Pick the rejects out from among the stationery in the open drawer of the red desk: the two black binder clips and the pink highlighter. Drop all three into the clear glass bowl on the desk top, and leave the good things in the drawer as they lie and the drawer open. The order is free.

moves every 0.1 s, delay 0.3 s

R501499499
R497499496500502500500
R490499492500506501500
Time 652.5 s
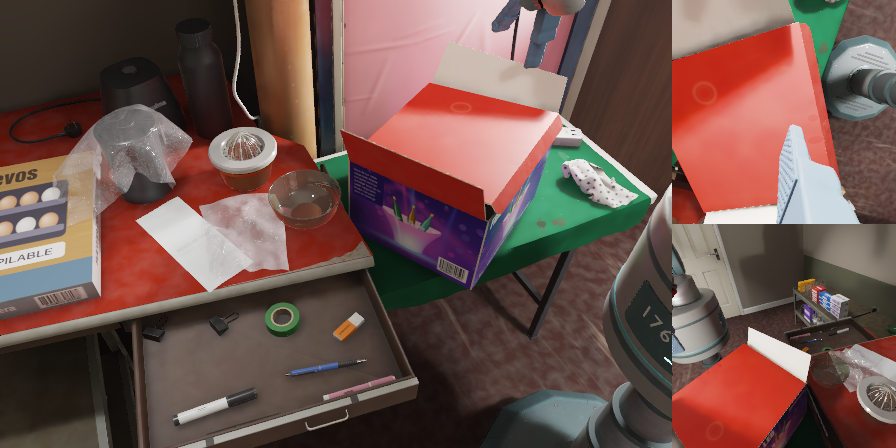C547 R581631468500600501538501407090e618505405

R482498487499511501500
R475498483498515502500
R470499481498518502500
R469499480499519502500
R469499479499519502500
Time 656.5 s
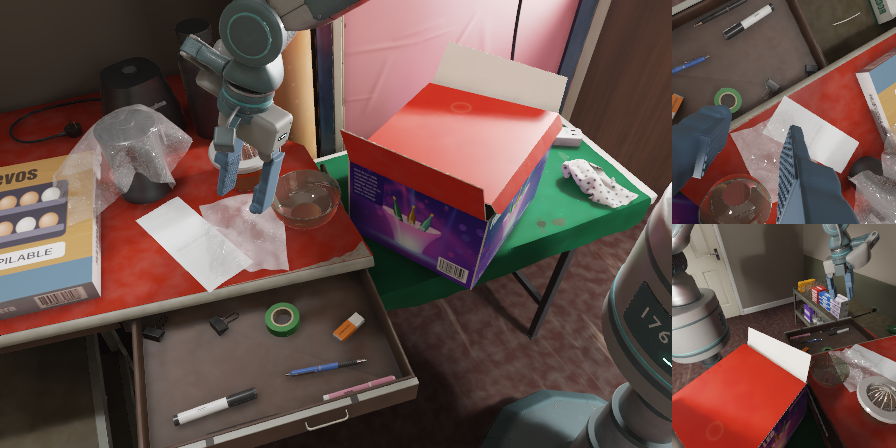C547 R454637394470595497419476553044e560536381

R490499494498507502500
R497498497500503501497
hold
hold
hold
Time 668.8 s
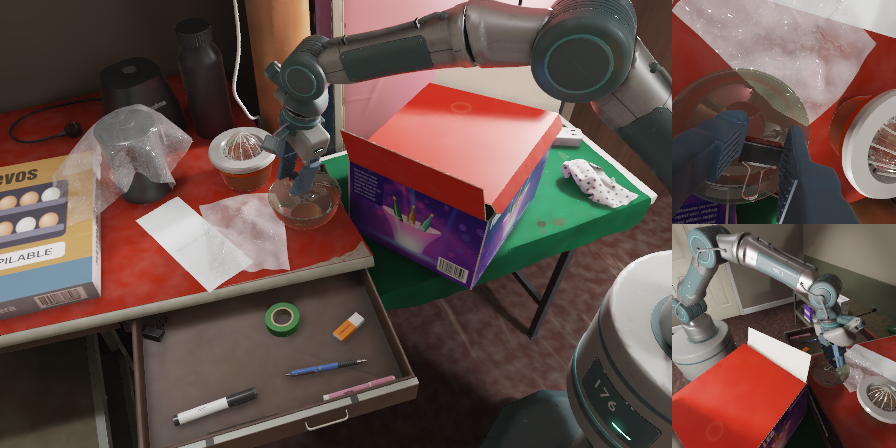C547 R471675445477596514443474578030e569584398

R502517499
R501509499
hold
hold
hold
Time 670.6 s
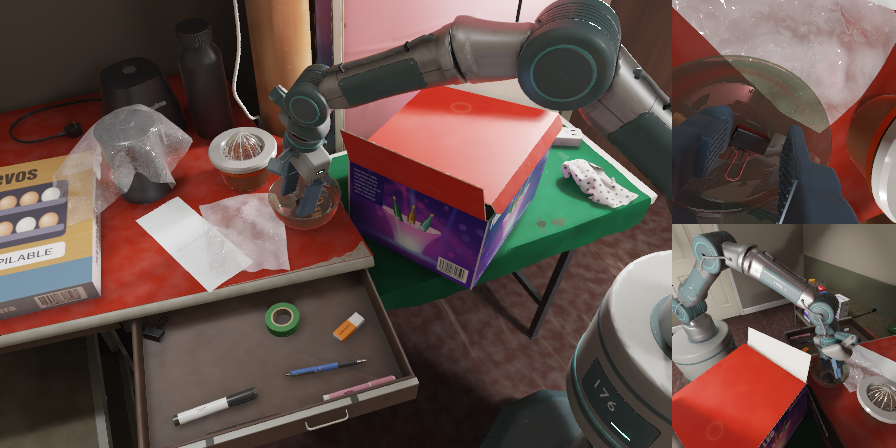C547 R471684446475596516443472577042e567587399

R471498455503486506500
R471502454503486506500
R471503454502486506500
R471503454502486506500
R470503454502487506500
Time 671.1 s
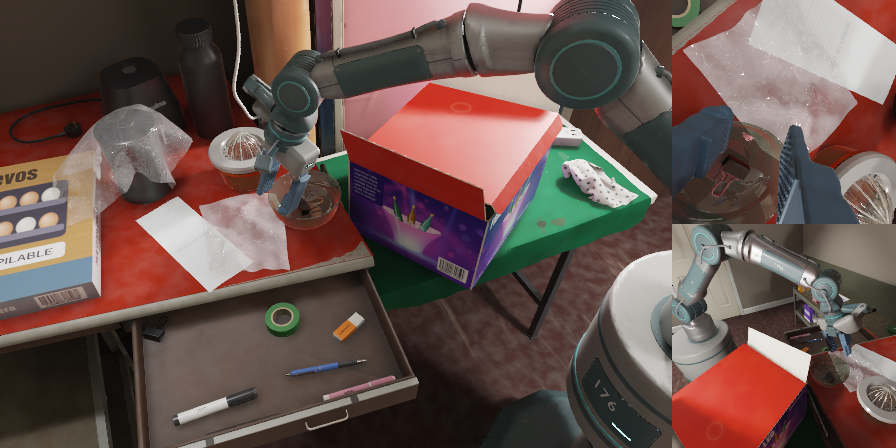C547 R460673430466593512429466562042e568583392

R470503454502487506500
R471504454502486506500
R471505455502486506500
R471511457502485506500
R470518460503484507500
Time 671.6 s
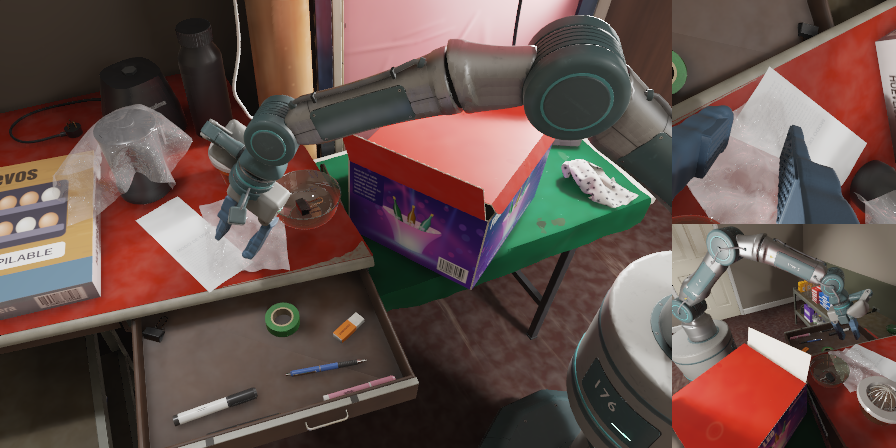C547 R444675406455589506420456541042e562587383

R472527469503486507500
R476532477503489506500
R483530487502492505500
R489522493502494504500
R496511498501497503500
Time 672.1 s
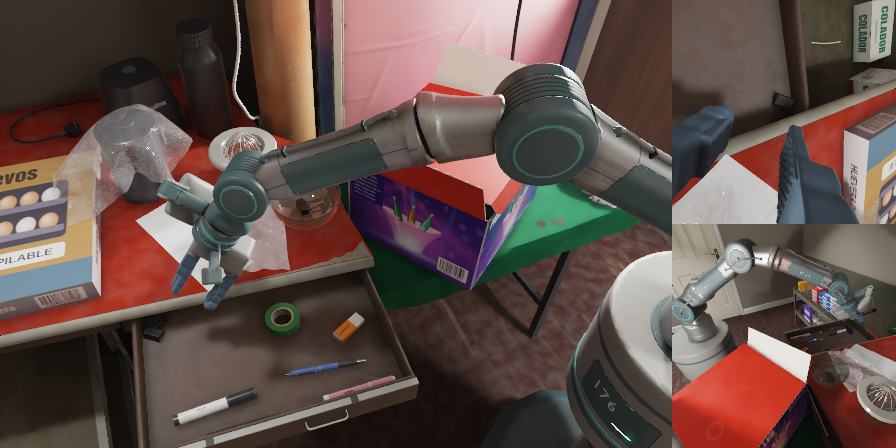C547 R428684384445584498417446517042e553598376

R500503499
hold
hold
R497506500501500500460
R492513499501500500460
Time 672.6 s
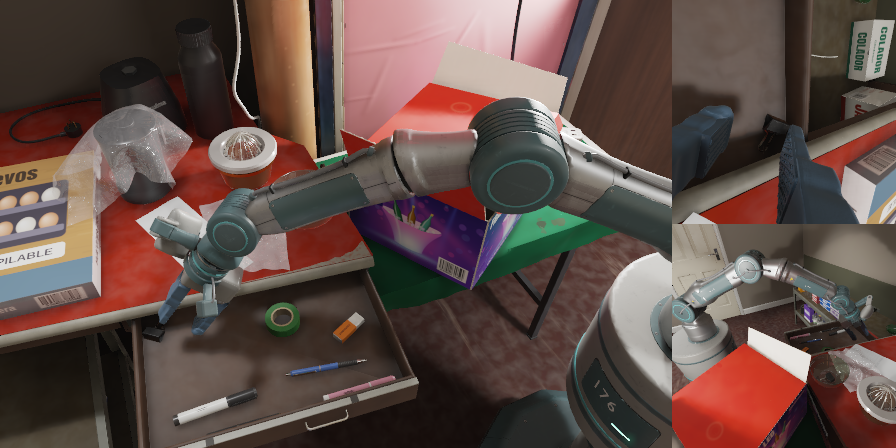C547 R422694381441581495419442508042e549606375

R488519498502501500460
R487518499502501501465
R489517499502501501500
R490516499
R491514499
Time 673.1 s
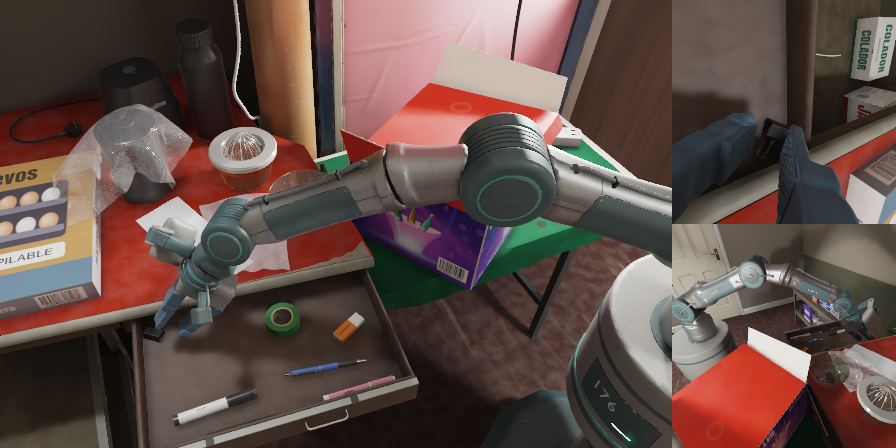C547 R419699380441581496419442507011e546613375

R492512499
R496508500
R499506499
hold
R501500499
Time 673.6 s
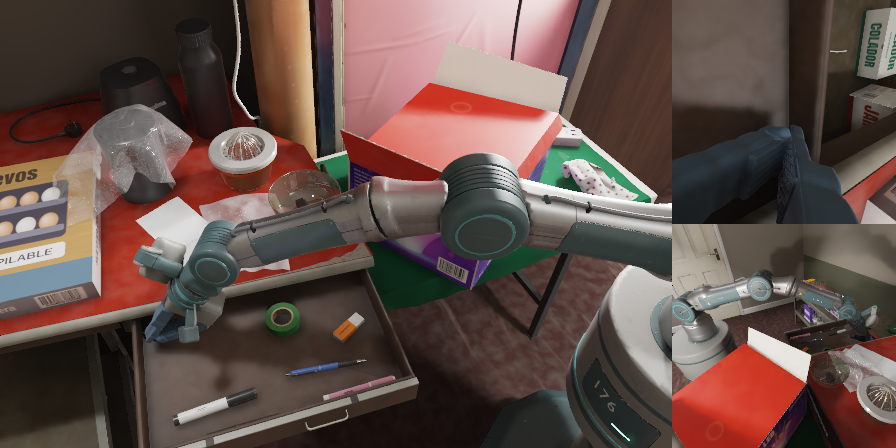C547 R413708380441581498419441507000e542627374

hold
hold
R502500500
R502501500
hold
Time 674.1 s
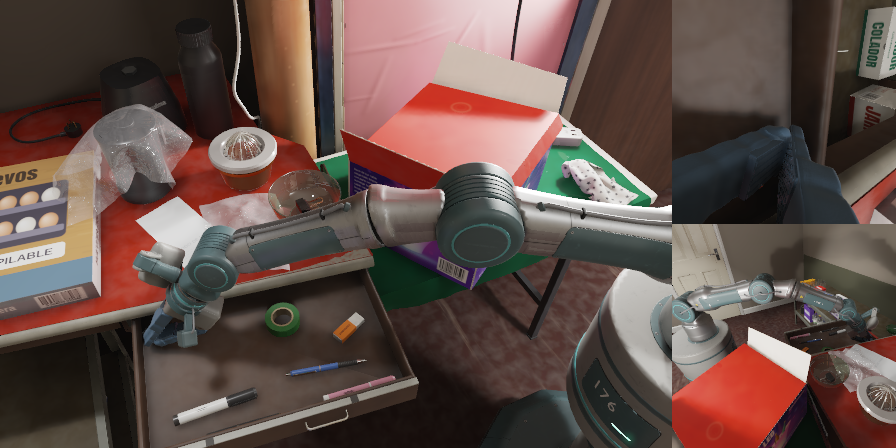C547 R412710380441581498420441507000e541630374

hold
R507501498500500498500
R512501496
R516501495500501497500
R518501494500501496500
R517501494
R517501494499500497500
R517501495499500496500
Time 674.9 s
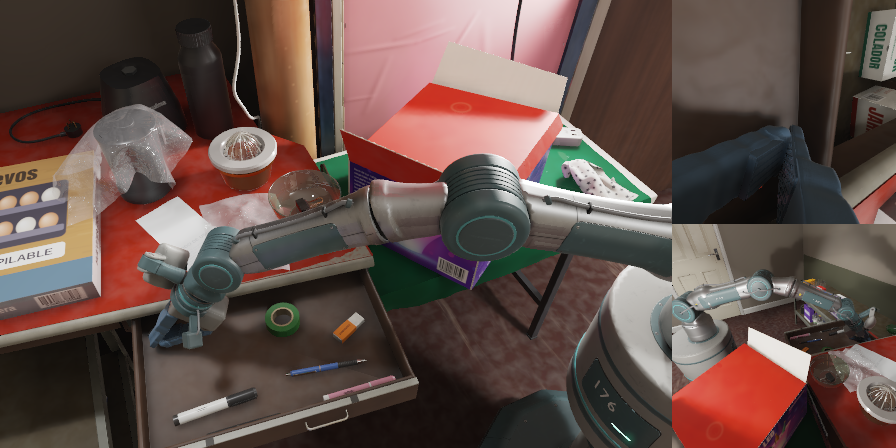C547 R415710379442582499419442507000e542625374

R518501495500500496500
R517501495500500496500
R517501495
R516501495500501497500
R517500495500501496500
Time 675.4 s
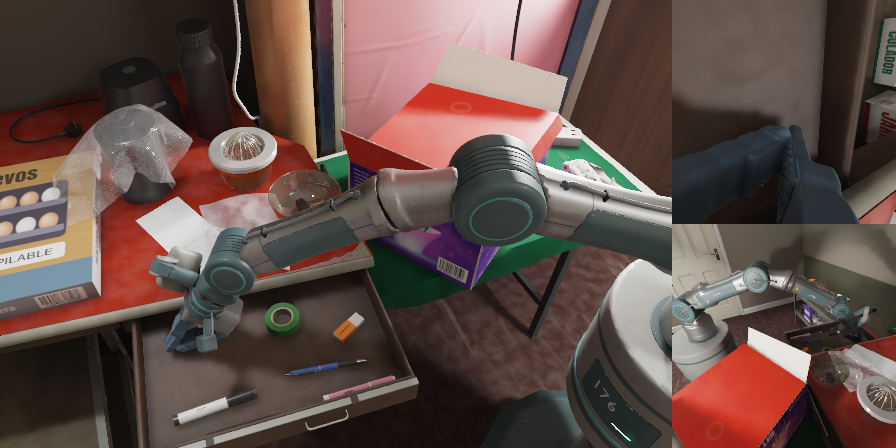C547 R423710377446584499416447508000e544616372

R517500495499500496500
R517500495499500497500
R516501495500501497500
R516500494500501497500
R516500494500500496500
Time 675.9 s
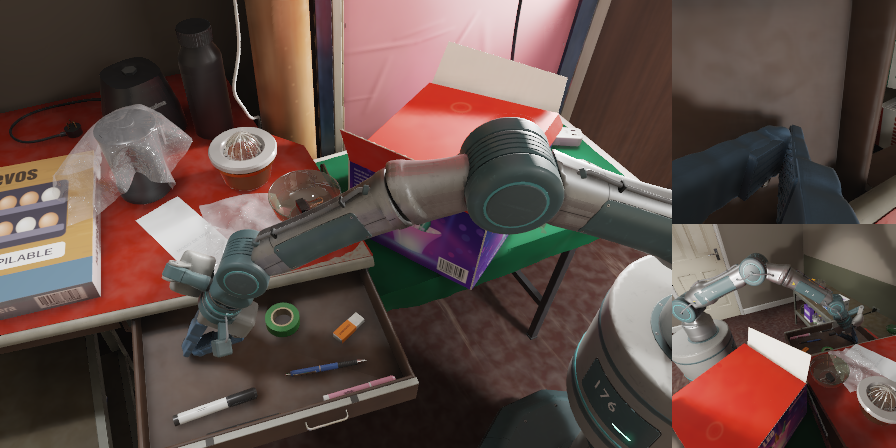C547 R431710374451587499413451508000e547610371

R517500495
R516500495499500497500
R514499496499501497500
R510491497
R506483499500500498510
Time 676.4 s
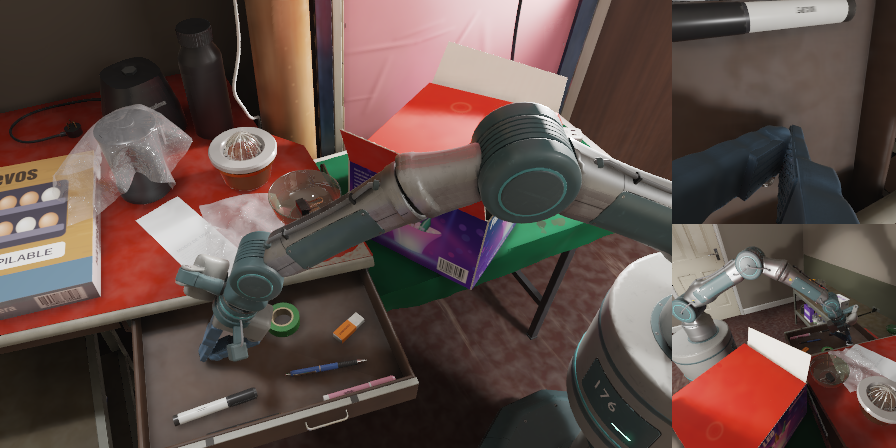C547 R438710372455589499411455509000e549604370

R501479502497502497500
R498484505494504495525
R496489506492506493500
R495492506491508491512
R495493507491508491500
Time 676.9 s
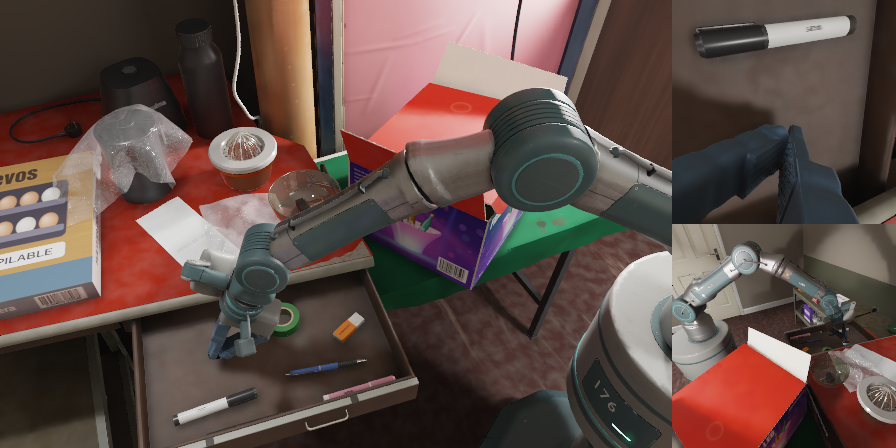C547 R442706371459591498409459512008e552599370

R495493507491507492506
R496494505493506494500
R498496503495504496500
hold
R501498500
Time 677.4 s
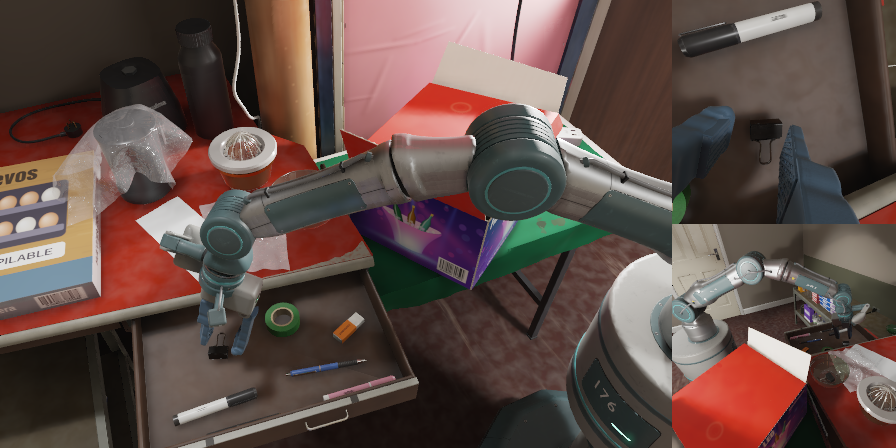C547 R439702375472595488407476528043e547609375

R501498499500500500500
hold
hold
R501500499500497500500
R501502497500493500500
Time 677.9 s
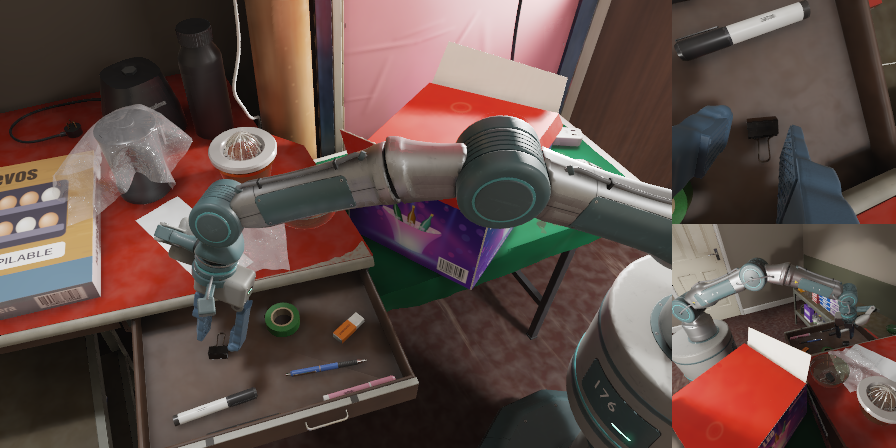C547 R438701376475596484407482533043e546614376

R501505496500490500500
R501507495500487500500
R500507496500486501500
R500507496500487501500
R499510496500492500500
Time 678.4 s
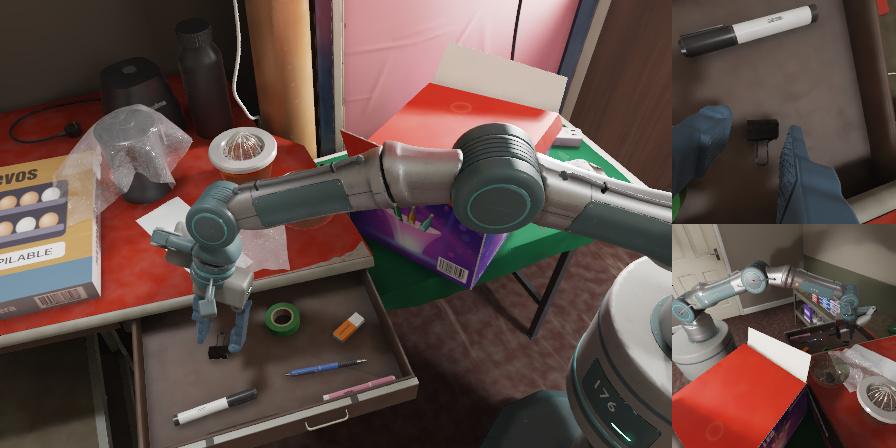C547 R438703375477596482405482524043e545617377

R499515495
R499515495
R500510496
R501504498
hold
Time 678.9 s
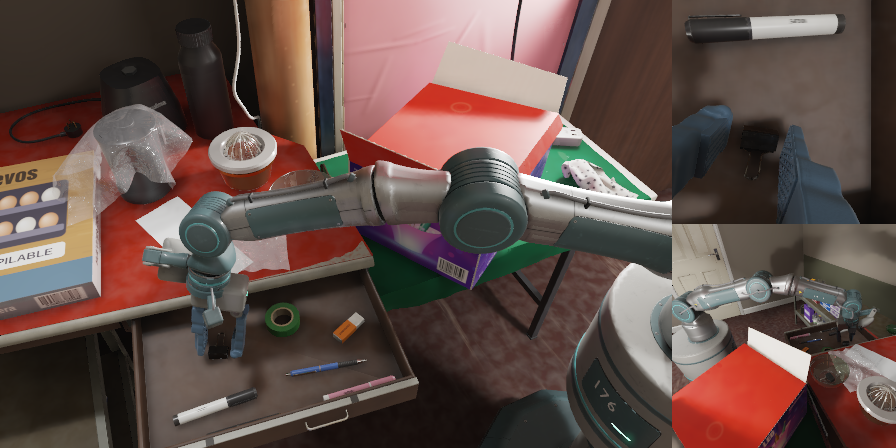C547 R437709373481596479402482507043e542627377

hold
R502498500500500500482
hold
hold
hold
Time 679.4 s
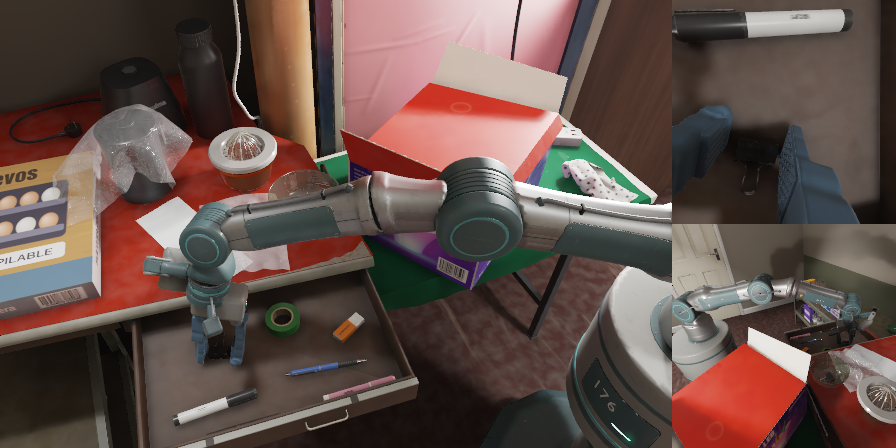C547 R436712372481596479402482507043e541629376

hold
hold
R502498499500500501492
hold
R502498499500500500500
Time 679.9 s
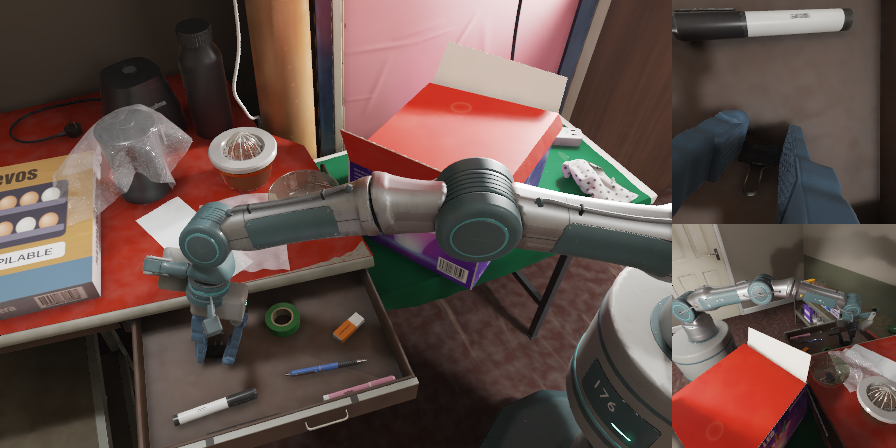C547 R436712372481596479402482507031e541630377

hold
hold
R504486502
R507473506
R510460510501500501500
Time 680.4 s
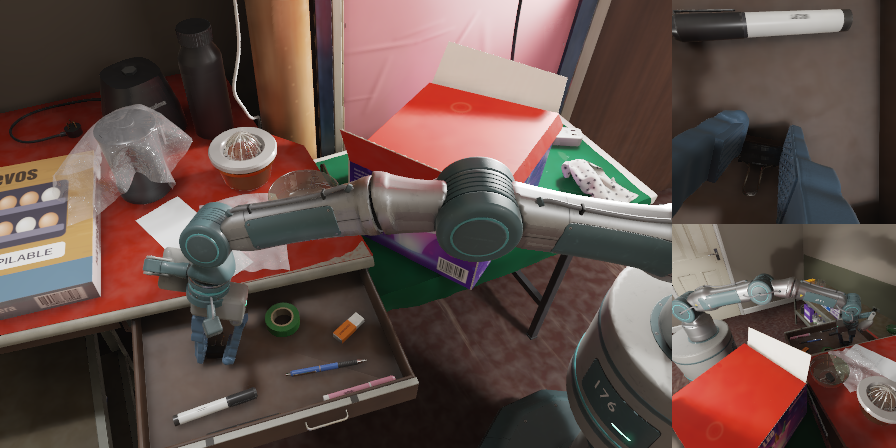C547 R436712372481596479402482507030e541629377

R511455512
R511450516503500501500
R512449519504500501500
R514450523505500501500
R517455529505500501500
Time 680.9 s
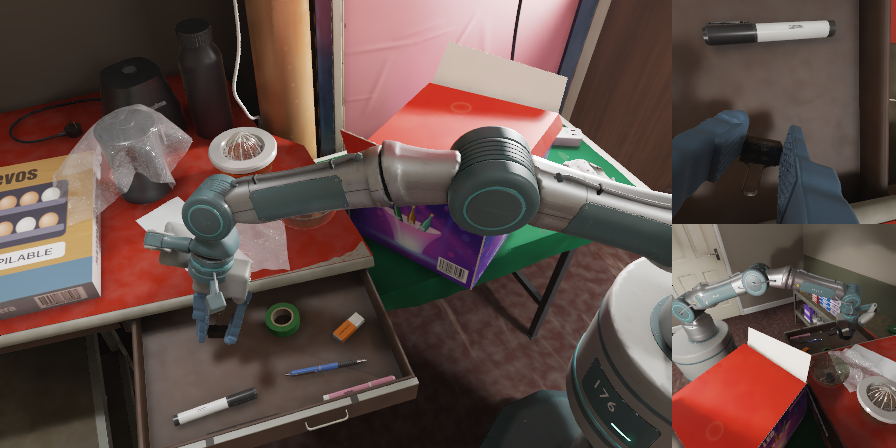C547 R439698376479596479402481507030e545616378

R521466536505500502500
R525476543505500502500
R527486546505500502500
R527493548505500501500
R528497549505500501500
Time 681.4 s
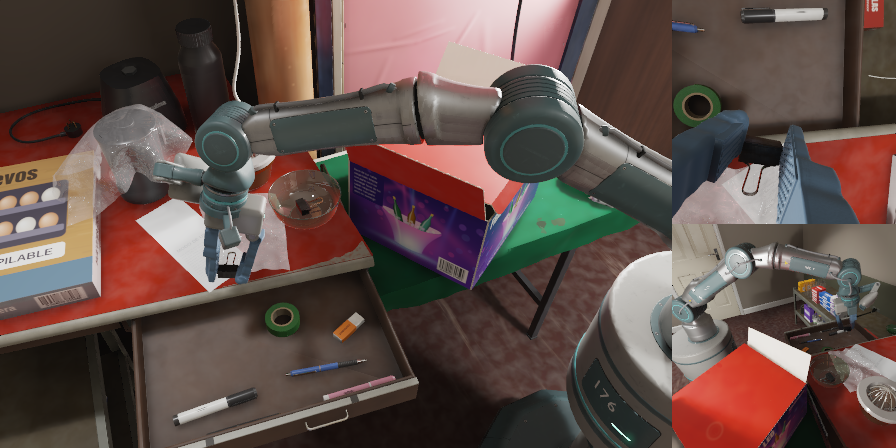C547 R446675390477596487403477506030e554597382

R528497549504500501500
R528496549504500501500
R527498548505500501500
R524507541505500501500
R519515531504500502500
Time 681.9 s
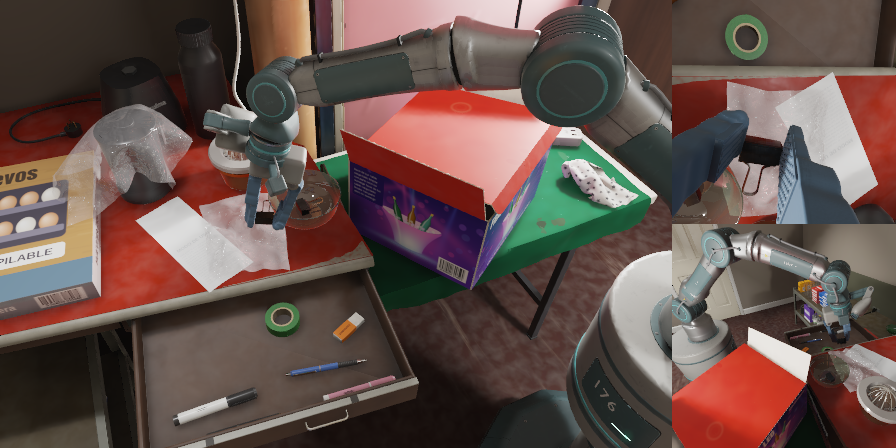C547 R460672416473596495404474504030e565585391

R511524517
R505528506502500500500
R501526500
R501518499
R502508499
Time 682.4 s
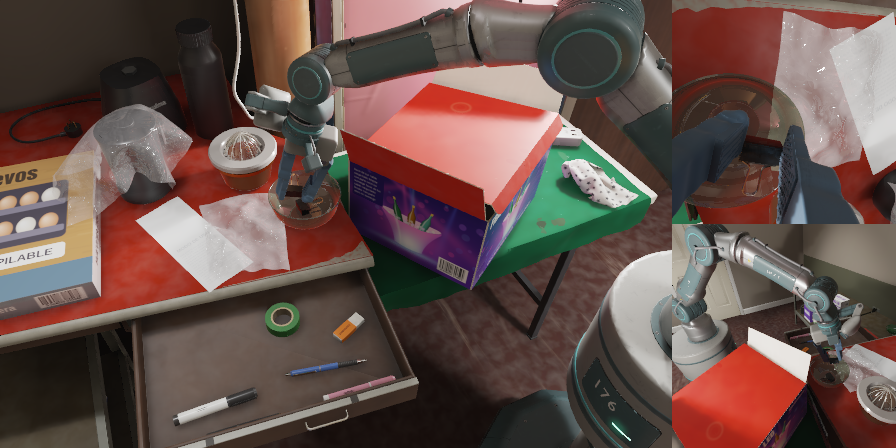C547 R470677435471596500404471502030e570583398

hold
hold
hold
R501498500
hold
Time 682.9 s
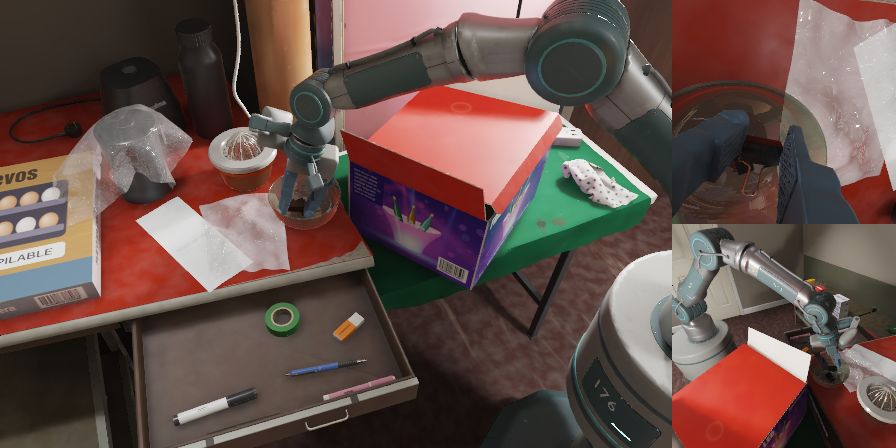C547 R470686435471596502404471501030e568585399

R501498500500500501512
hold
hold
hold
hold
hold
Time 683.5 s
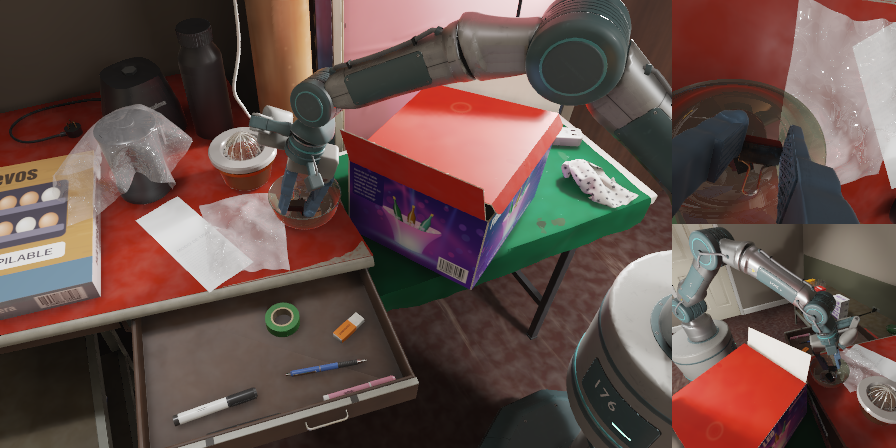C547 R470686435471596502404471501037e568585399

hold
hold
R502489498501497499500
R503478496501492499500
R504469492502487500500
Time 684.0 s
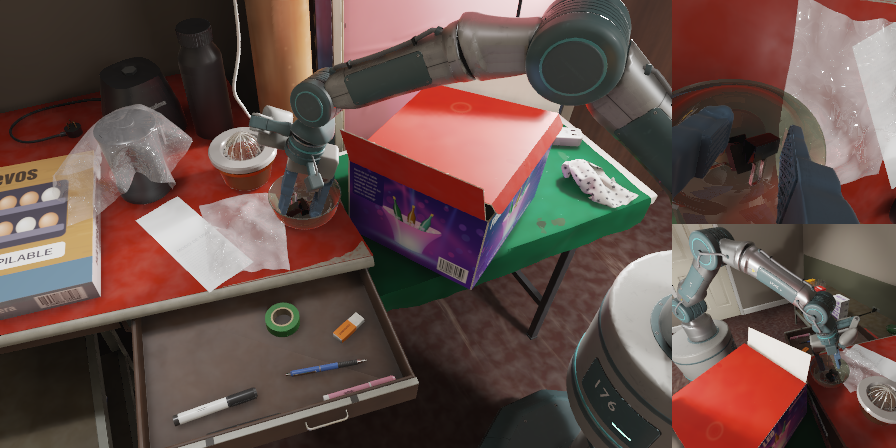C547 R470686435471596502404471501042e568585399

R506467488502484500500
R508473482502483500500
R510483478502482500500
R513493473502482500500
R514497470503482500500
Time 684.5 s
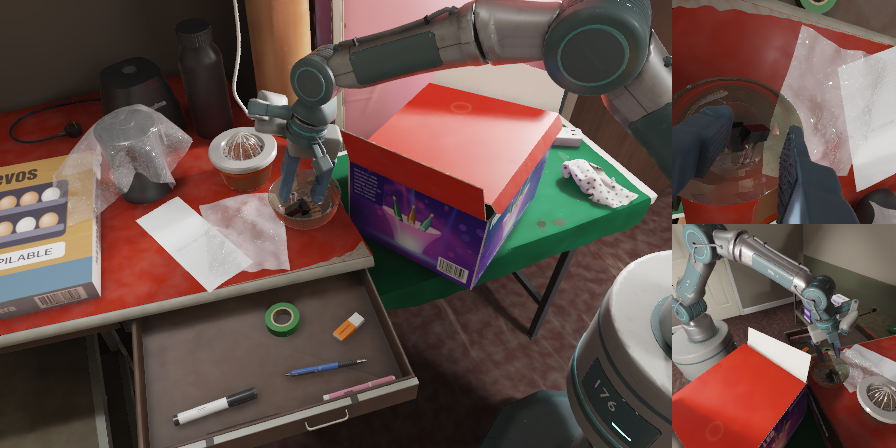C547 R472674432471596499406472481042e572581397

R515498469503482500500
R515498468502481500500
R515499469502481500500
R515499468502482500500
R515500468502482500500
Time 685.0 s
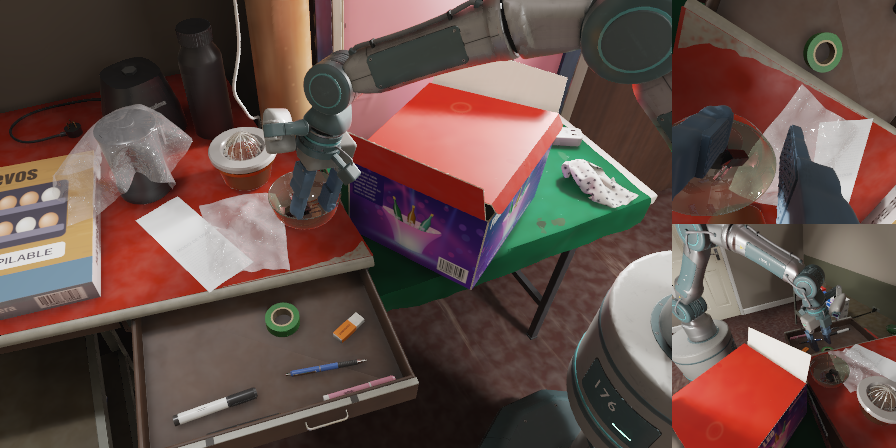C547 R478672417472596495417474450042e577573390

R515500468502482500497
R515500469502482500500
R515500469501482501495
R515501469501482501500
R515502468501482502497
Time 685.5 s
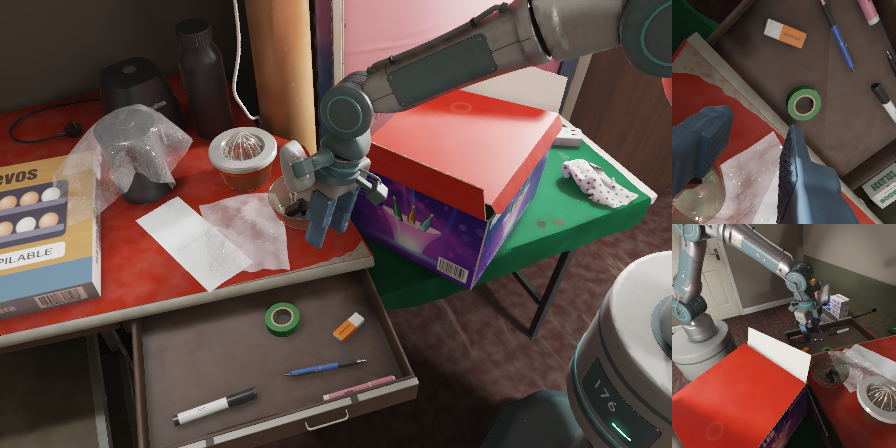C547 R486672400474596490439476424042e583567383

R514502468502482502500
R515502468502482502496
R514503469501482502500
R514504470501481502497
R513506472501481502500
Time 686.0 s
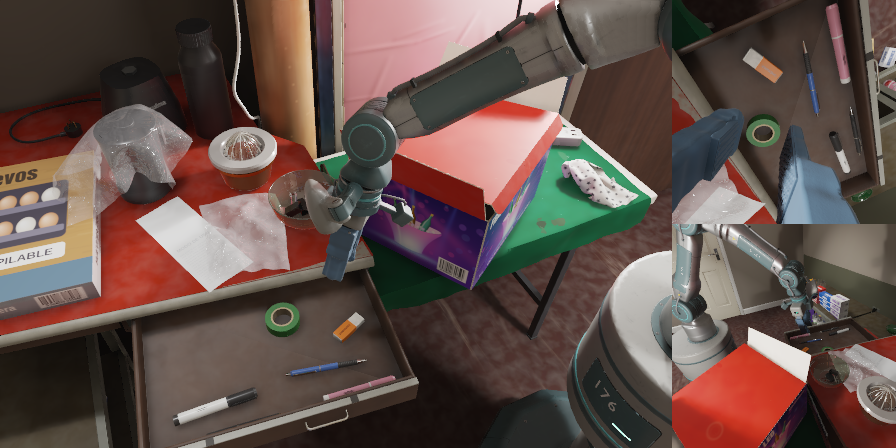C547 R493674384476596486468478408031e587562377

R512507474501482502500
R511511476501482502500
R509516476501482502500
R507525476501483502500
R506531477501484502497
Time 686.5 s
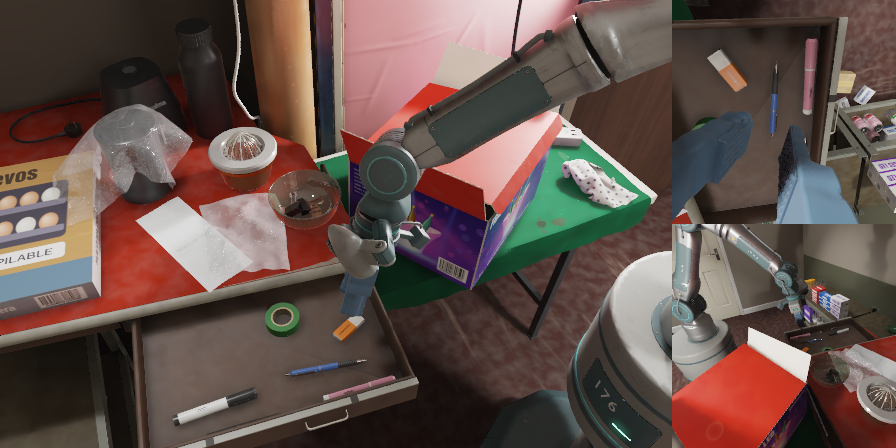C547 R499678369478596481501480402027e590560372

R504530484501487502500
R502522491501491502500
R501511496
R501503498500499501500
hold
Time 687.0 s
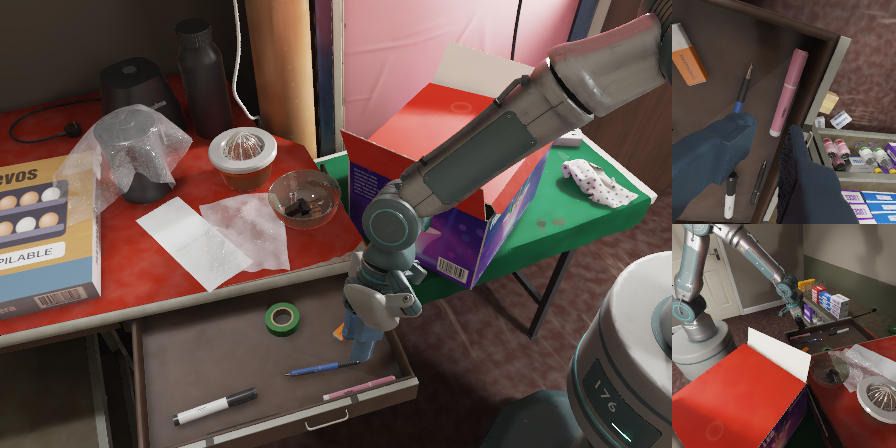C547 R502692359481595477529484406024e584564369

hold
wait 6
R500507499
R500516498
R499523496
R500525496
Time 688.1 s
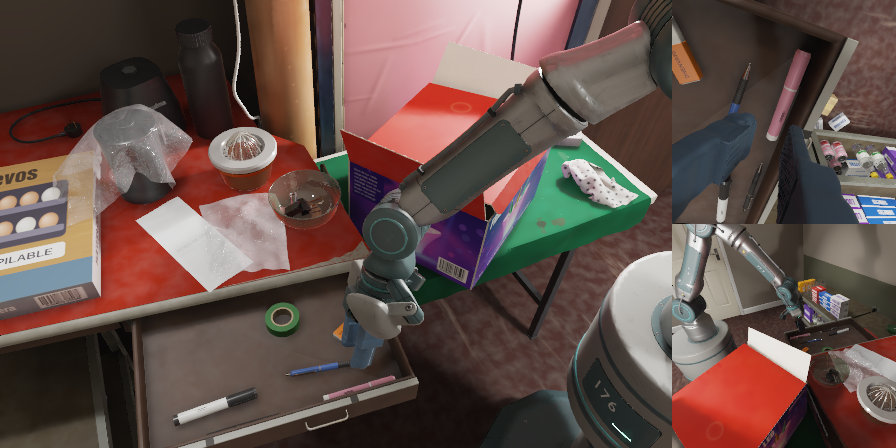C547 R502694358480595477531484406024e582565369

R499522496
R499517496
R499512496499500500500
R500508498
R500504499
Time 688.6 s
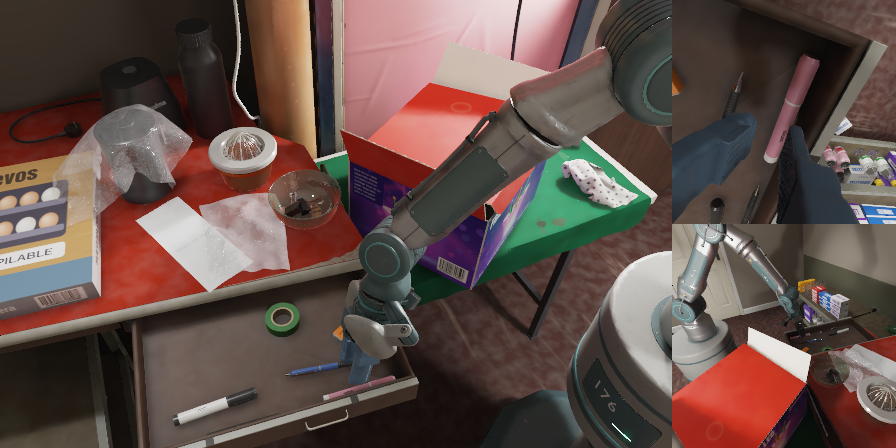C547 R501706357480595477531484406024e574571369

hold
hold
hold
R502500500
R502501500
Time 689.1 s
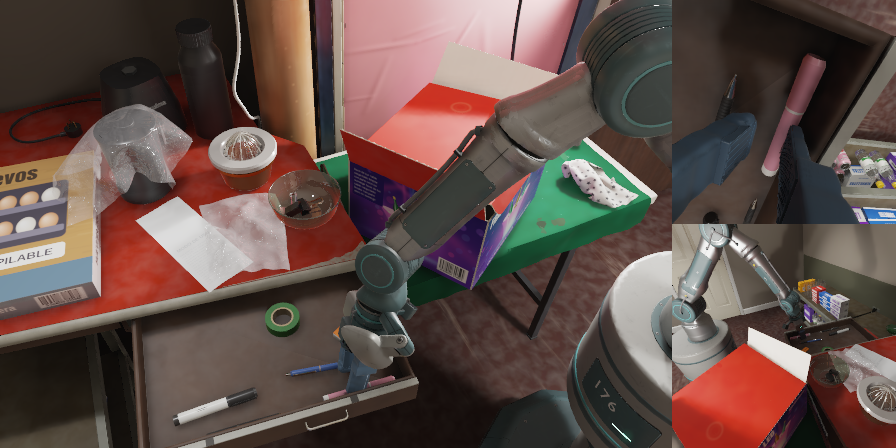C547 R500710356480595476531483407024e571574369

hold
R501501499
hold
hold
R500501502
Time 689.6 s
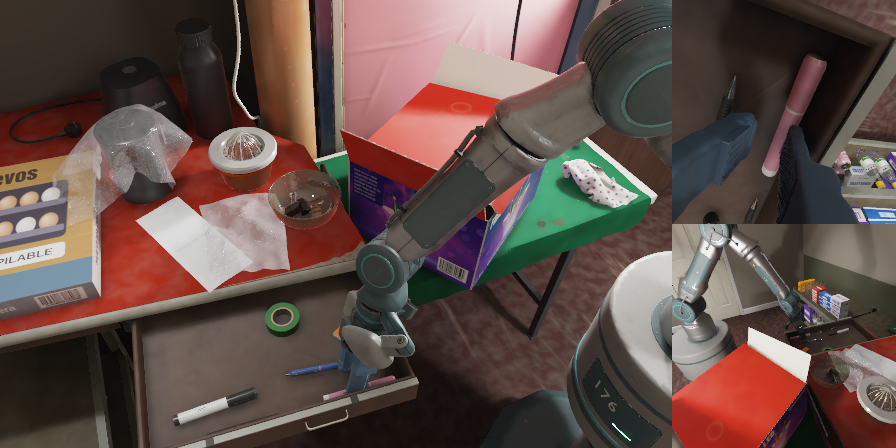C547 R500710356480595476531483407024e571574369

R500502506
R499502508
R499502507
R499502507
R500501506
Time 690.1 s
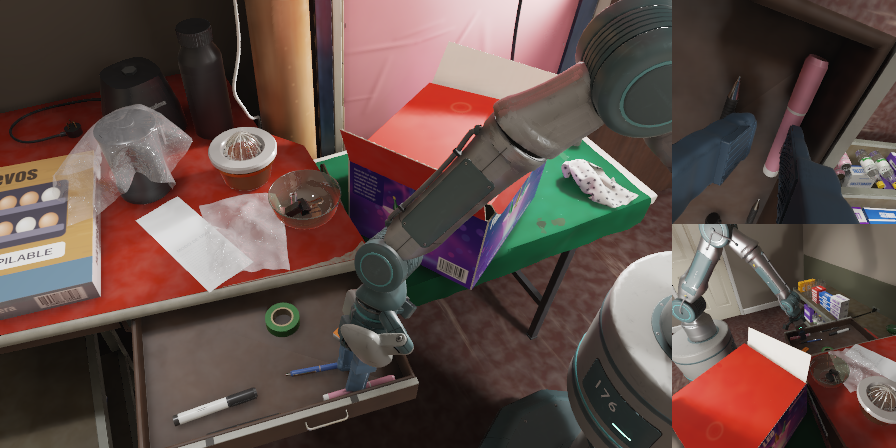C547 R500710357480595476531483407024e571574370

R501496501
R503491495
R505489490
R506492488
R504496491
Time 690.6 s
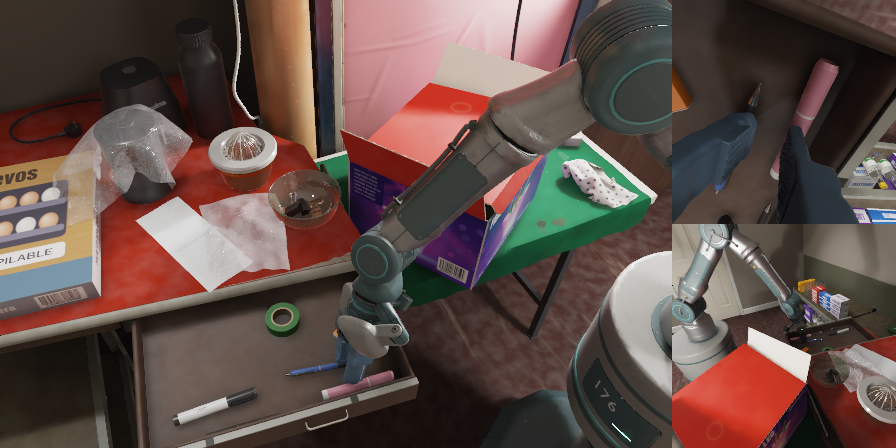C547 R499711360481595476531483407024e571575371

hold
hold
hold
R501506499501500500497
R500514498
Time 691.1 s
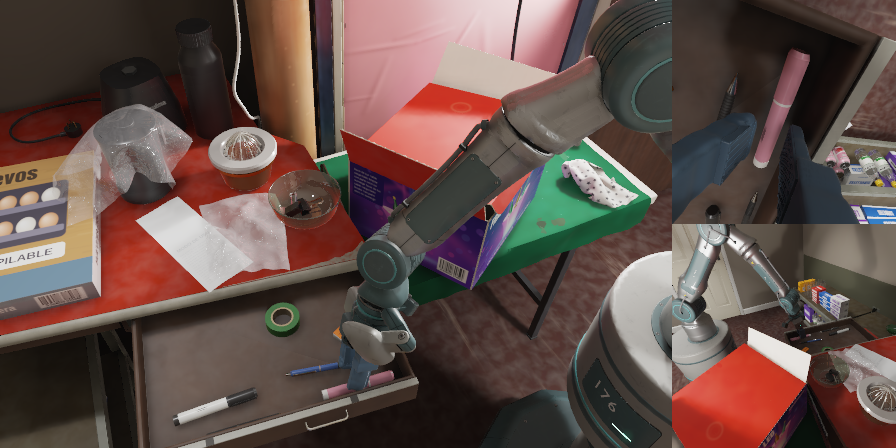C547 R500708356480595476531483406024e573573369

R500516498
R501512499500500501500
R502506499
hold
hold
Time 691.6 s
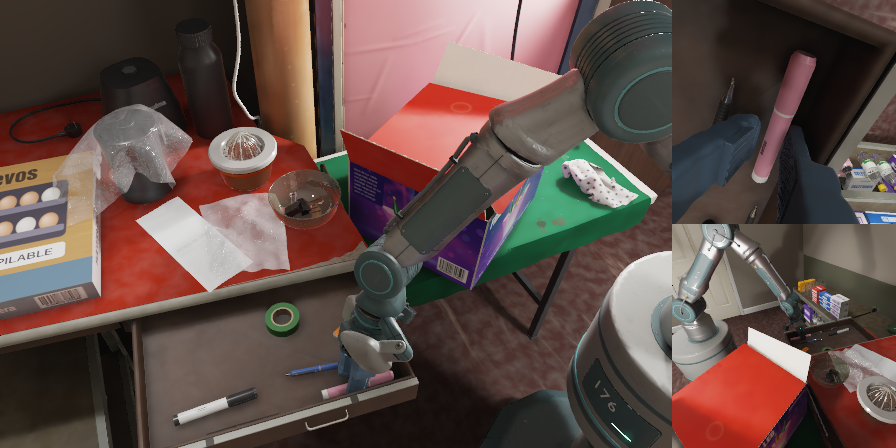C547 R500713356481595477531484406021e570575369

R501499499500500500488
hold
hold
hold
hold
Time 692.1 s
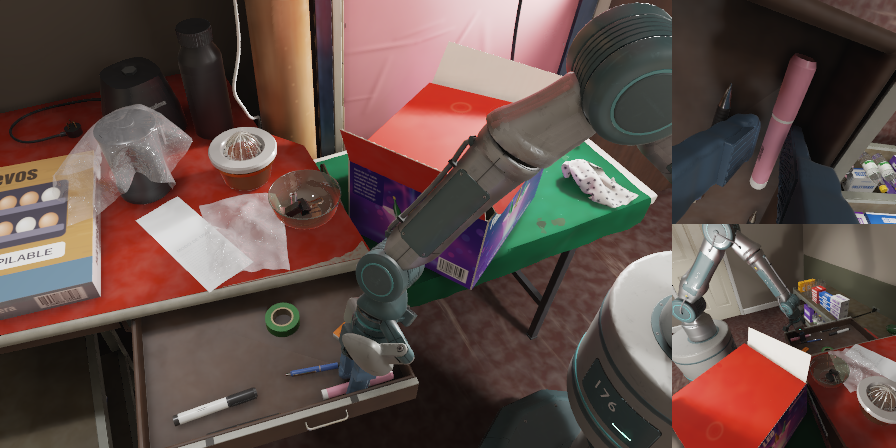C547 R500714356480595477531484406020e569576369

R501499499500500500495
hold
hold
R502488500
R503476502
R503463505500502501500
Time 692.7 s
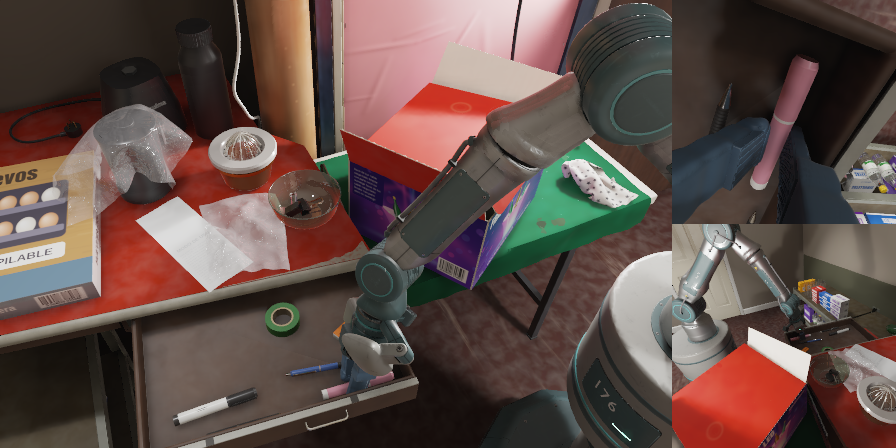C547 R500714356480595477531484406014e569576369

R501458509501504500500
R498454516502509500500
R495453522503514500500
R493453525504516500500
R492455527504517500500
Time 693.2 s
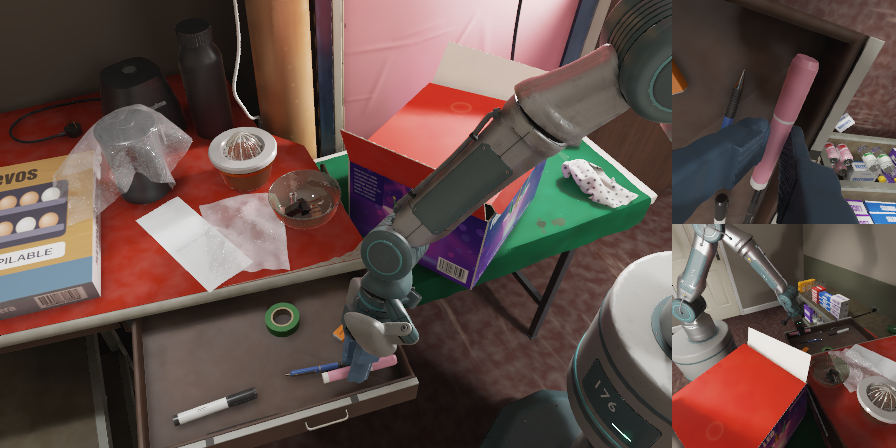C547 R500701358479595478529485405014e577569369

R491461532504517500500
R489467538504517501500
R487477544503516502500
R487485547503515503500
R486493550503514503500
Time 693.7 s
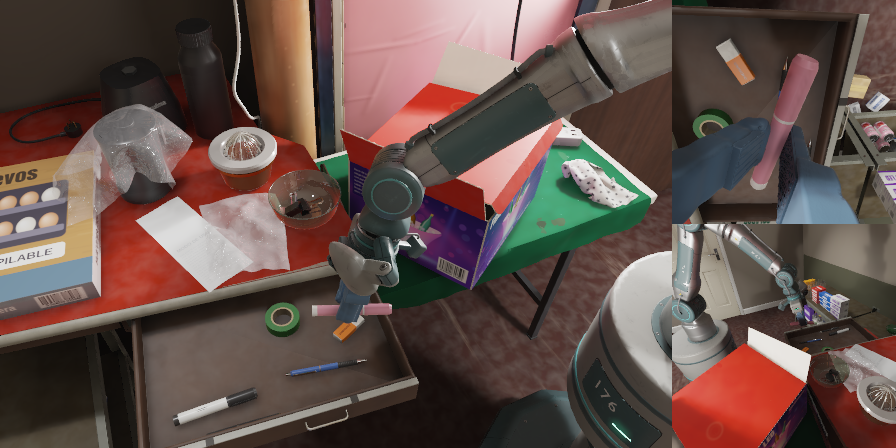C547 R496678372474596490501490401014e590560371

R486496551503513504500
R486497551502513504500
R487497551502514504500
R486498551503514503500
R486498551503513503500
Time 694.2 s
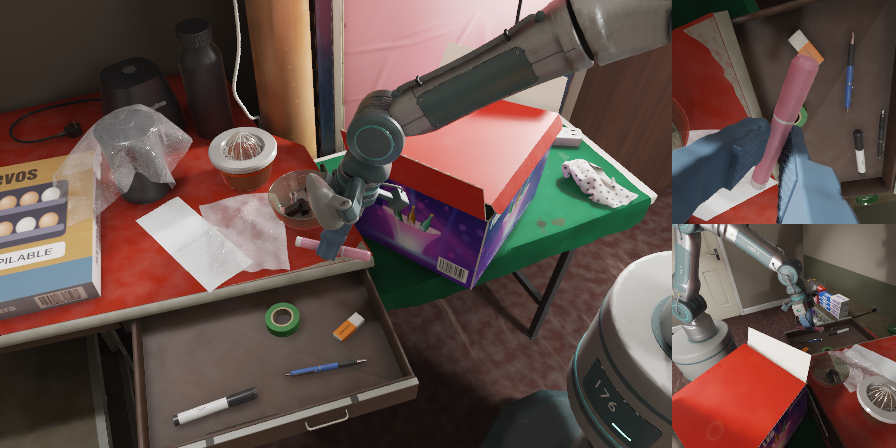C547 R489671397469595502475493403014e589562378

R486498551503513504500
R487498550503514504500
R488501546503513504500
R489505540502512504500
R493515526502510503500
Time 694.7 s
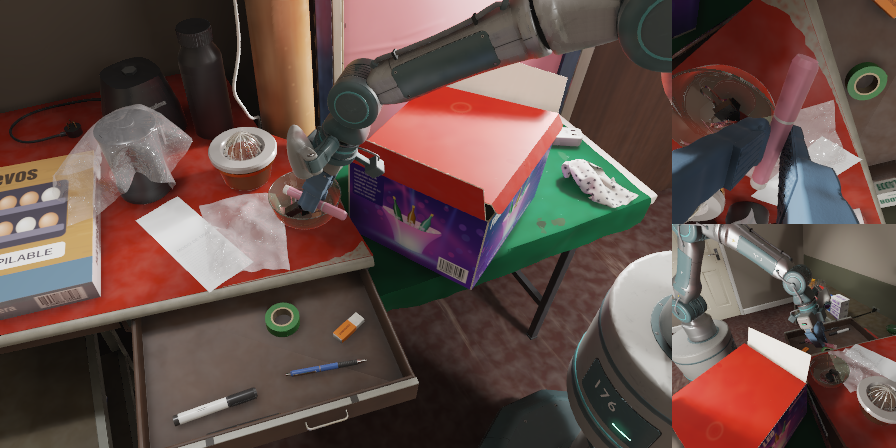C547 R480670424465593512452494412014e583567387

R498522511502507503500
R500522502
R501516499500501501500
R501508499
R502503499500500500500
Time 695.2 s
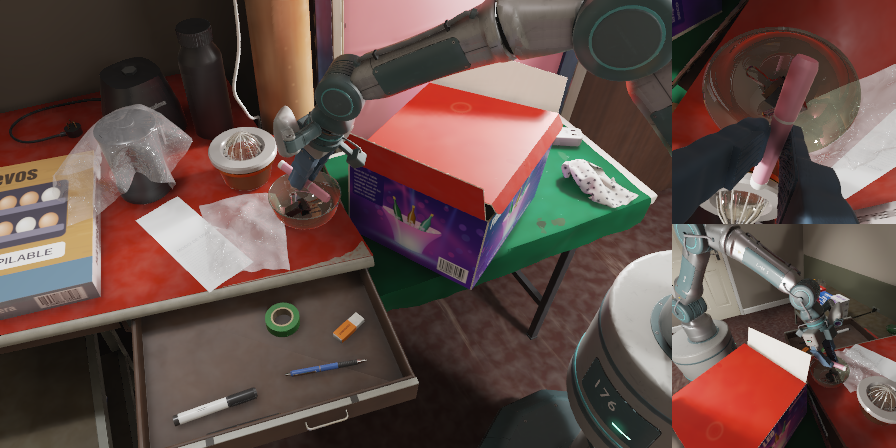C547 R475676442464591522436493423014e577574394

hold
hold
R502500499
R504502499
R504502500
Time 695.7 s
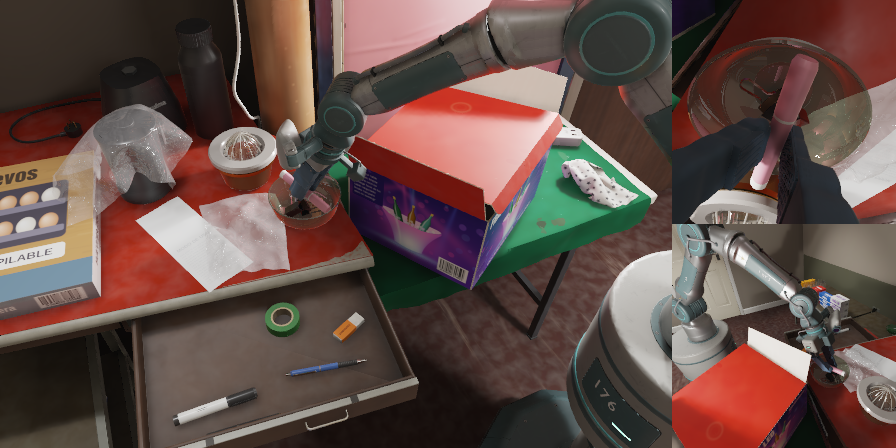C547 R476681442463590523436493424014e575576394

hold
hold
hold
R501499499500500500514
hold
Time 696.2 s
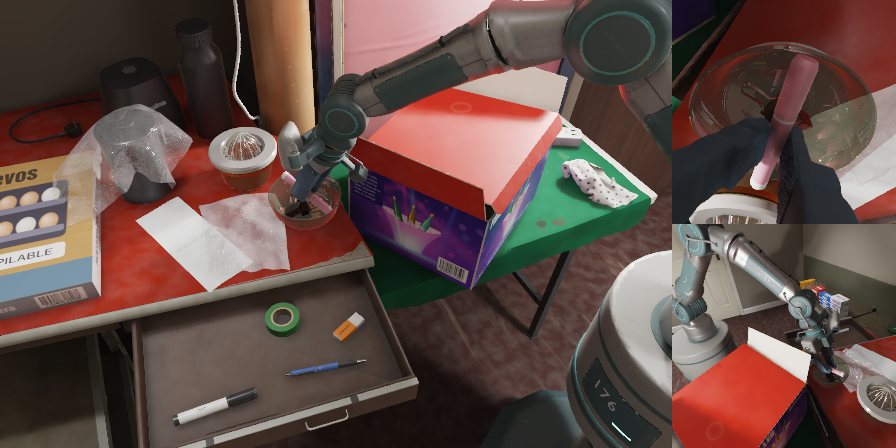C547 R476682442463590522436493424014e576576394

hold
hold
hold
hold
hold
hold
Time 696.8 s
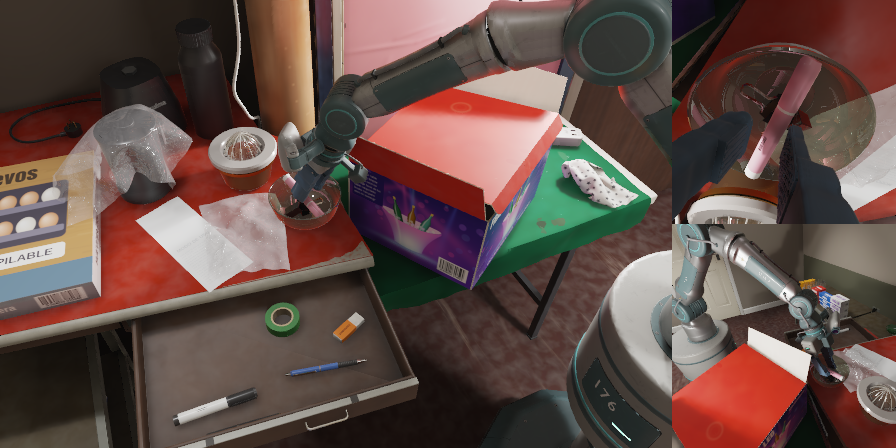C547 R476682441464590522436493424028e575576394

R503488498
R504477497
R506466493
R507461489500500500515
R509459480
R511462473500500500525
R511467469
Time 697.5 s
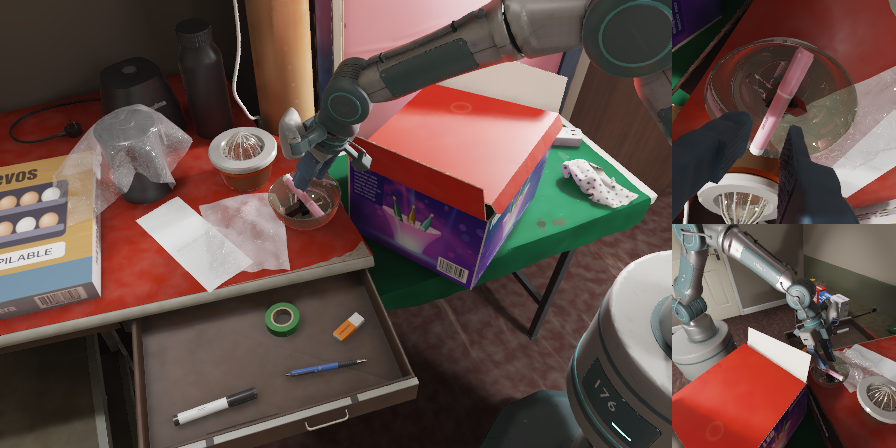C547 R478673440463590522436493424028e579572392

R510471470500500500506
R508478476
R506484483
R504491491
hold
